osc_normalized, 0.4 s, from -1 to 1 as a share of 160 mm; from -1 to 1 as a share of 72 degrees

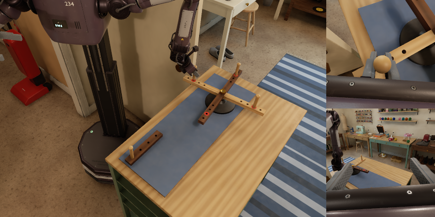R 444 -54 591, -3 100 -7, 100 3 5, 110. L -39 573 135, -29 51 -81, 87 49 0, 15. Base. Camera 1090 529 1087, -66 -8 -74, -12 99 0

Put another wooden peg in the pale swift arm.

[0.000, 0.000, 0.000, 0.000, 0.000, 0.000, -1.00, -0.006, -0.007, -0.053, 0.014, -0.007, 0.000, 1.00, 0.000, 0.000, 0.000]
